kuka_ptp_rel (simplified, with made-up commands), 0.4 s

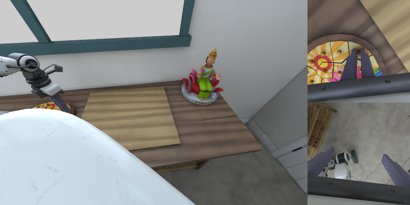R joints -2 106 13 126 -71 89 -116, 320 -366 184, 0 0 -100, -42 -91 0, 128. L joints 70 120 -92 99 -83 70 -9, 173 643 38, 0 0 -100, 22 -98 0, 10. Torso joints 328. Base. Head 36 47. Camera 135 46 496, 55 40 -73, 58 -81 0

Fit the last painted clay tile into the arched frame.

L: GRIP(24.1)
